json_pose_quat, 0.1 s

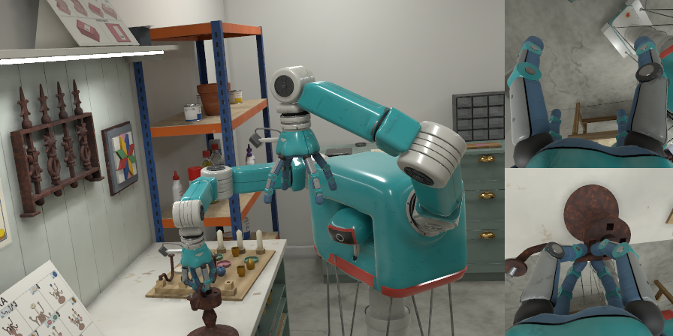R 499 -121 175, -9 -13 -99, -98 -16 11, 12, tips 0 -12 122, 13 0 121, 0 13 121, -12 0 121. L 384 274 490, 0 0 -100, 0 -100 0, 126, tips 0 73 123, 73 0 123, 0 -73 123, -73 0 123. Base. Camera 892 1271 774, -37 -91 -20, -91 39 -9
{"right": {"position": [0.499, -0.121, 0.175], "rotation": [0.080, 0.761, -0.644, 0.008], "gripper": 0.012, "thumb": [0.000, -0.012, 0.122], "index": [0.013, 0.000, 0.121], "middle": [0.000, 0.013, 0.121], "ring": [-0.012, 0.000, 0.121]}, "left": {"position": [0.384, 0.274, 0.490], "rotation": [0.000, 1.000, 0.000, 0.000], "gripper": 0.126, "thumb": [0.000, 0.073, 0.123], "index": [0.073, 0.000, 0.123], "middle": [0.000, -0.073, 0.123], "ring": [-0.073, 0.000, 0.123]}, "base": [0.000, 0.000, 0.000]}

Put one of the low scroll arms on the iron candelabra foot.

{"right": {"position": [0.499, -0.122, 0.169], "rotation": [0.079, 0.760, -0.645, 0.008], "gripper": 0.000, "thumb": [0.000, 0.000, 0.115], "index": [-0.005, 0.000, 0.111], "middle": [0.000, -0.005, 0.111], "ring": [0.006, 0.000, 0.110]}}
